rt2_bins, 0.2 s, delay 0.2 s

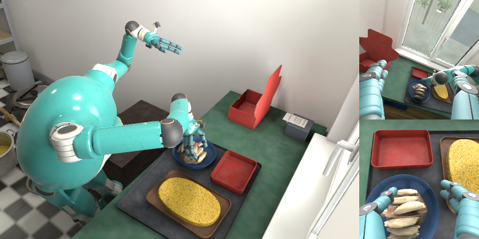R 522 10 96, 43 -33 -84, -50 -86 9, 89, tips 0 -54 146, 12 52 147, -12 53 147. L 363 322 410, 85 -49 -18, -42 -84 34, 126, tips 0 75 145, 12 -74 147, -12 -74 147. Base. Camera 439 -921 986, -1 79 -62, 100 6 6

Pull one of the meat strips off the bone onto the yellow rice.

0 126 137 127 140 146 141 64 128 129 128 128 127 129 128 128 128 128 128 128 128 128 128 0 128 128 128 128 128 128 128 128 128 128 128 128
